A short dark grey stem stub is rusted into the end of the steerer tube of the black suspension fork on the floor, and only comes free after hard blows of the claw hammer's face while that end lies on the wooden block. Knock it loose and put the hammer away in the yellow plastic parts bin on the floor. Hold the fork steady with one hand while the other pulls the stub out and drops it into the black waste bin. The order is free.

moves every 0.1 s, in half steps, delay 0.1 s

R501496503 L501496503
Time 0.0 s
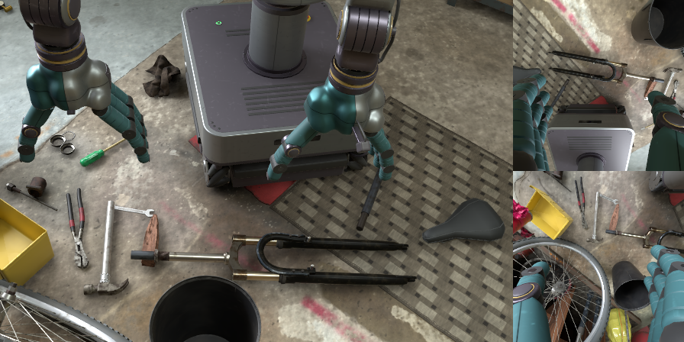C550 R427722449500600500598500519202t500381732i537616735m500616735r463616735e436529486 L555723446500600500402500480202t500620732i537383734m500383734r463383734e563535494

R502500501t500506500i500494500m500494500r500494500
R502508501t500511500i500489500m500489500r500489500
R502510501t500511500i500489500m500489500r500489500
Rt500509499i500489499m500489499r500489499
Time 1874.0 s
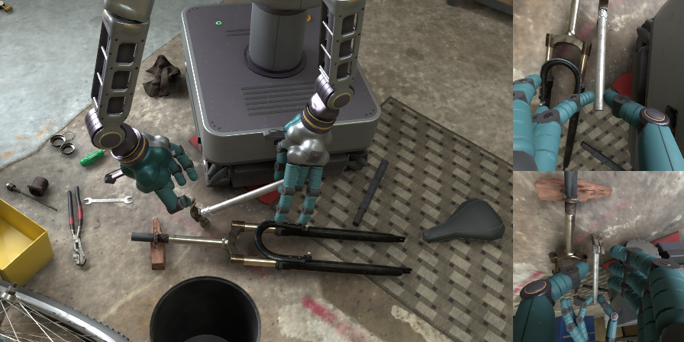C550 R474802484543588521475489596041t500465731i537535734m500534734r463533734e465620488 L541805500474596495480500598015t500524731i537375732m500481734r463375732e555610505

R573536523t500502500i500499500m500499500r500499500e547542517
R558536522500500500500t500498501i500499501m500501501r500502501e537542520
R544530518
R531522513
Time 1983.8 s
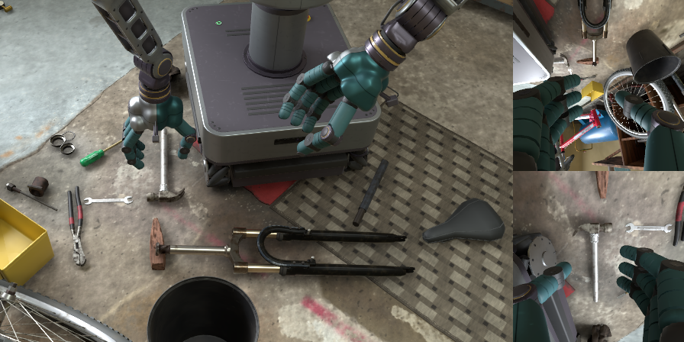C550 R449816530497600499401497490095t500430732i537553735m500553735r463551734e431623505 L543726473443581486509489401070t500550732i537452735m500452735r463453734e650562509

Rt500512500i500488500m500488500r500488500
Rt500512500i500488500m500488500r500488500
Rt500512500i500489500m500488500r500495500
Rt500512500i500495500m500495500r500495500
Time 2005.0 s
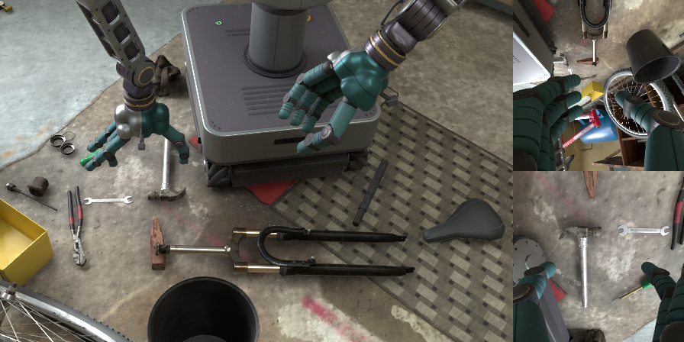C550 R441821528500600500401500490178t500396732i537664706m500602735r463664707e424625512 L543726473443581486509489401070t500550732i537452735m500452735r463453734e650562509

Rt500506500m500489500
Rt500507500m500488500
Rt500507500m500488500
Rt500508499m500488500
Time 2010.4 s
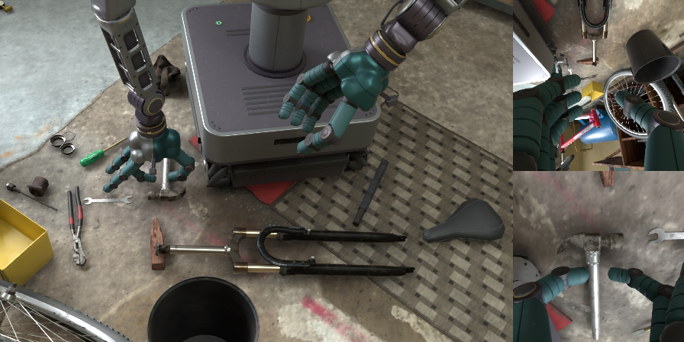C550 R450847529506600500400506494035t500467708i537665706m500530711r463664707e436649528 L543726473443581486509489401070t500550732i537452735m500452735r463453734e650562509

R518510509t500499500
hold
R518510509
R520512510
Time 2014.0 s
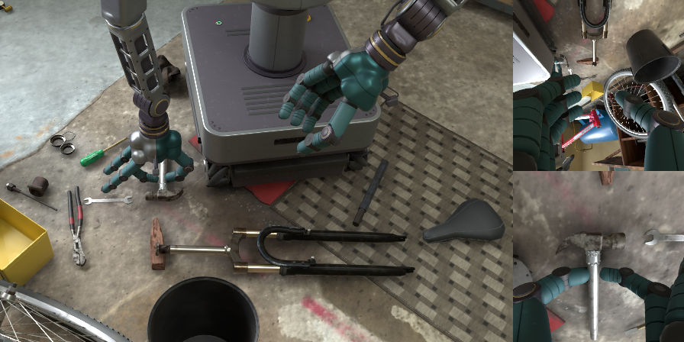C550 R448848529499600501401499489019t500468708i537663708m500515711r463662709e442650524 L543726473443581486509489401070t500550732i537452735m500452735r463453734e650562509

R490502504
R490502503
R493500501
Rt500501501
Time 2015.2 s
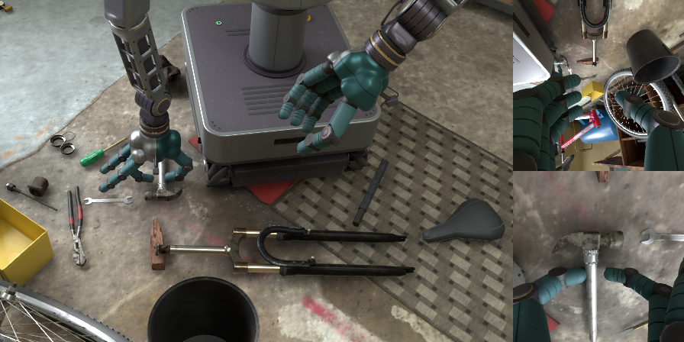C550 R446848530496600499401496487036t500461708i537663708m500526711r463664707e444650523 L543726473443581486509489401070t500550732i537452735m500452735r463453734e650562509

R504496502t500500501
Rt500500501
Rt500501500
Rt500502499m500499499
R503500508t500504499
R505502513500498500500
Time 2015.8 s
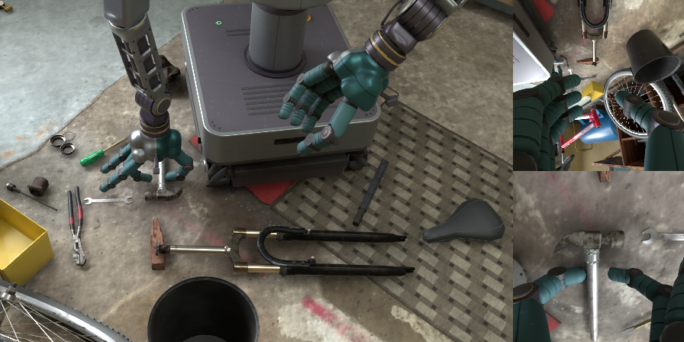C550 R447848530497600500401497488040t500461708i537663708m500530711r463664707e444650523 L543726473443581486509489401070t500550732i537452735m500452735r463453734e650562509

R502504512t500504500
R495506507t500501500i500501499m500499500
R490504503t500502499i500499501m500496499r500498501
R489500500t500500499i500501498m500499500r500501499
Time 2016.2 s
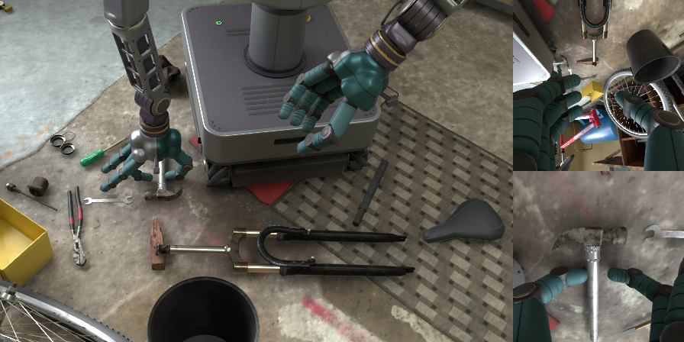C550 R447850532497600500401497487036t500465708i537662708m500529710r463663707e443651525 L543726473443581486509489401070t500550732i537452735m500452735r463453734e650562509

R490498498t500502499i500500499m500498499r500500499
R492498499t500503500i500503497m500502501r500504496
Rt500504501i500504496r500506494
Rt500505501i500504497r500506494
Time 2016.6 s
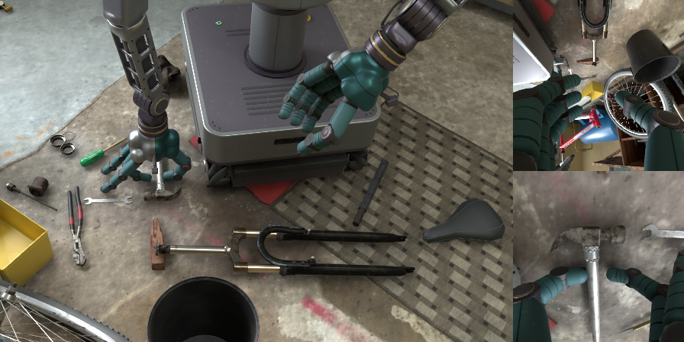C550 R445850531497600500401497487034t500465708i537658712m500528710r463658712e443652526 L543726473443581486509489401070t500550732i537452735m500452735r463453734e650562509

Rt500504500i500504496
Ri500506494r500506494
Rr500507494
Rr500507494
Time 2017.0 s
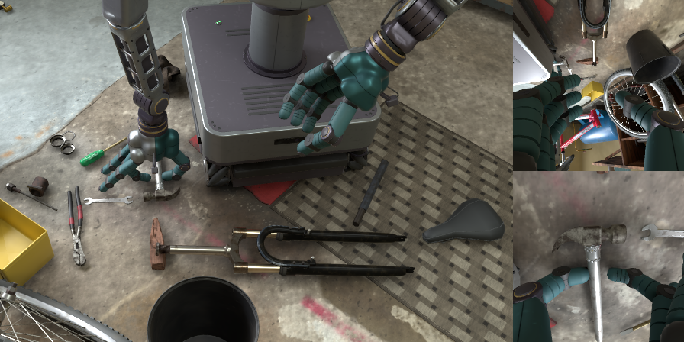C550 R445850532497600500401497487032t500468708i537662708m500529711r463658712e443652526 L543726473443581486509489401070t500550732i537452735m500452735r463453734e650562509

hold
R503498499
R503500499e495504511
Re492506514
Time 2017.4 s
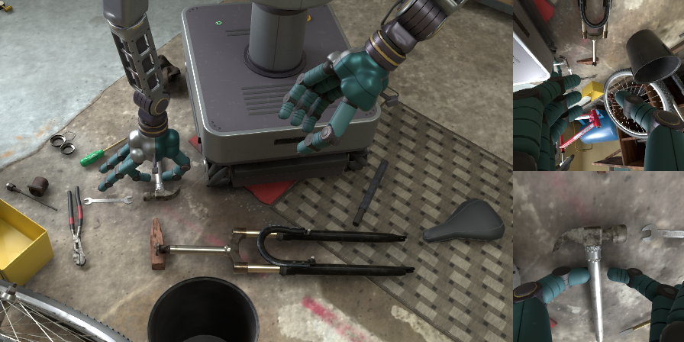C550 R445850531497600500401497487032t500469708i537664706m500529711r463664707e443652526 L543726473443581486509489401070t500550732i537452735m500452735r463453734e650562509

R499500502
hold
R500500500e492506514
R500500500
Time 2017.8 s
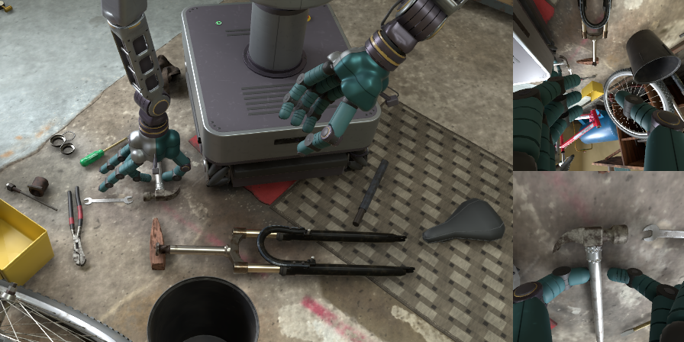C550 R446850532497600500401497487031t500469708i537664706m500529711r463664707e442652528 L543726473443581486509489401070t500550732i537452735m500452735r463453734e650562509

Rt500500499
R500496500t500499500
hold
hold
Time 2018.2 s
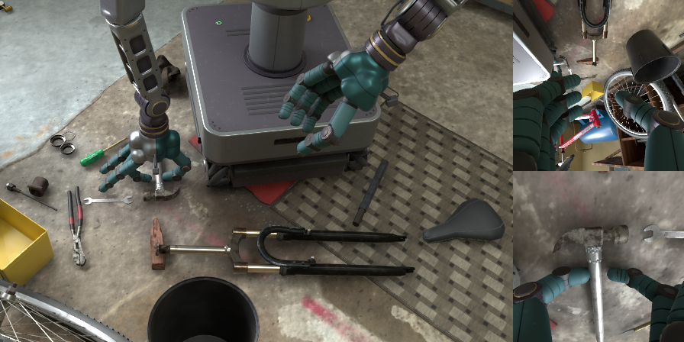C550 R446850531497600500401497487032t500469707i537664706m500529711r463664707e441653529 L543726473443581486509489401070t500550732i537452735m500452735r463453734e650562509

hold
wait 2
R492498494500500496500m500495500
R484498491499502491500
R482498491m500495500
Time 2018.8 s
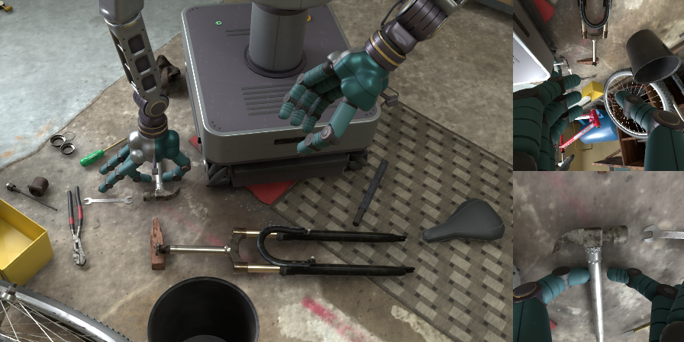C550 R445851531499600500401499487031t500468708i537664706m500527711r463664707e440653530 L543726473443581486509489401070t500550732i537452735m500452735r463453734e650562509

Rm500495500
Rm500495500
R498496499500500500500m500495500
Rm500495500
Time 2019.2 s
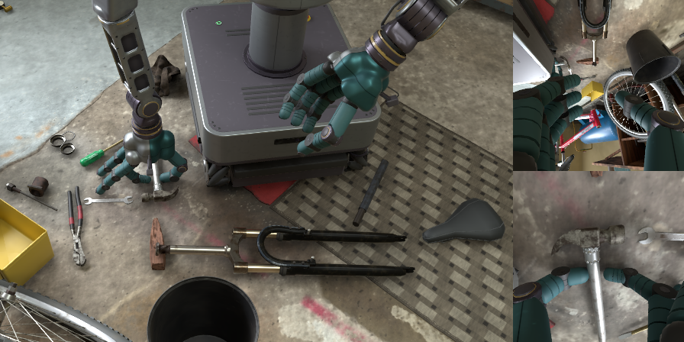C550 R444851530501600500401501487025t500467708i537664706m500521710r463664707e437652532 L543726473443581486509489401070t500550732i537452735m500452735r463453734e650562509

Rm500495500
Rm500495500
Rm500495500
Rt500503500m500499500
Rt500507498i500497503m500495497r500498502
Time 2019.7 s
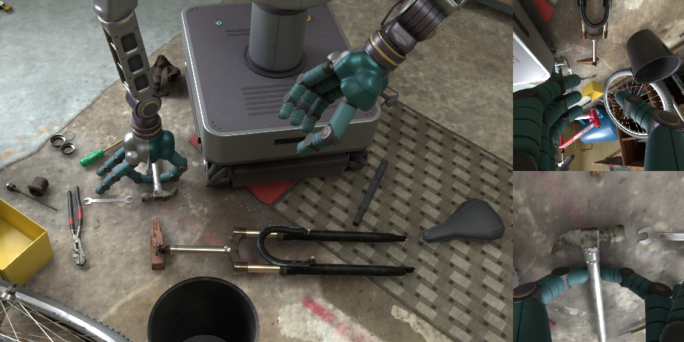C550 R443850530501600500401501487019t500467708i537664706m500515711r463664707e437652532 L543726473443581486509489401070t500550732i537452735m500452735r463453734e650562509

Rt500511496i500493506m500489493r500494506
Rt500515493i500490508m500482489r500488510
Rt500513494i500490508r500487510
Rt500514494i500490508m500481489r500486511
Ri500490507r500488509
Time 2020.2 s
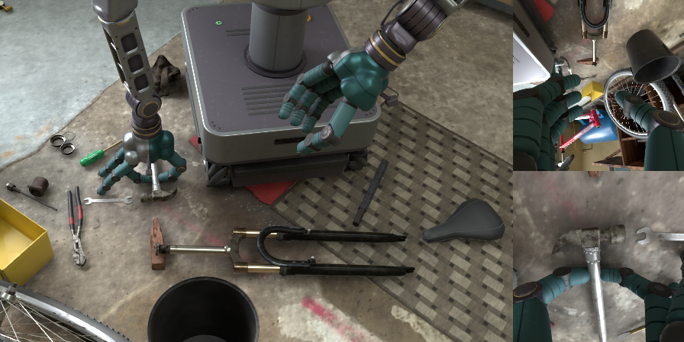C550 R443850530500600500401500488016t500470708i537657712m500515710r463656714e437652531 L543726473443581486509489401070t500550732i537452735m500452735r463453734e650562509

R509498504i500490507r500489508
R509496504i500489507
R511494505i500489507
R510492502i500489507r500493505
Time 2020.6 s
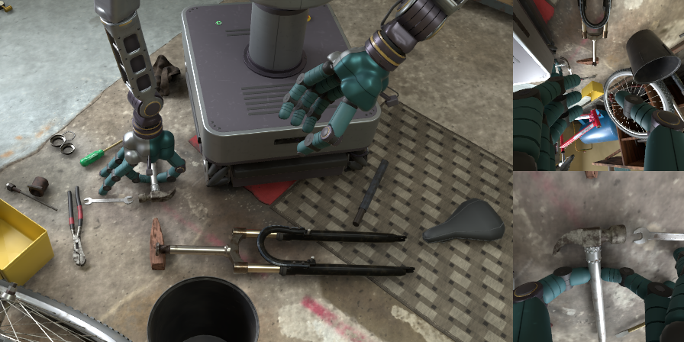C550 R442850530497600499401497487016t500471708i537649718m500515711r463649719e438652529 L543726473443581486509489401070t500550732i537452735m500452735r463453734e650562509

R510490502i500489507m500480488
R510488502i500489506
R509488504i500489506
R507488505i500489506
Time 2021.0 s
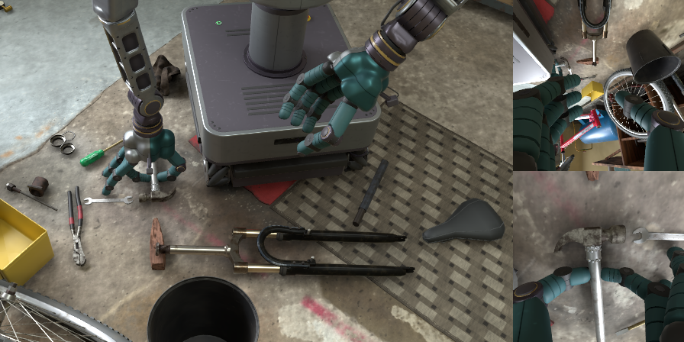C550 R443848530498600500401498487016t500471708i537640724m500515711r463643724e437650528 L543726473443581486509489401070t500550732i537452735m500452735r463453734e650562509

Ri500490505
Ri500490505
Ri500490505
hold
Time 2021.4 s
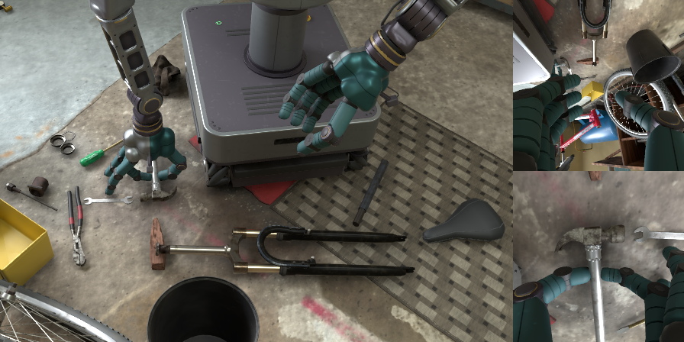C550 R443847530499600500401499487016t500471708i537635727m500515711r463640726e435649529 L543726473443581486509489401070t500550732i537452735m500452735r463453734e650562509

hold
R504492502
R504488502
R502482501i500491505
R500478500501500498500
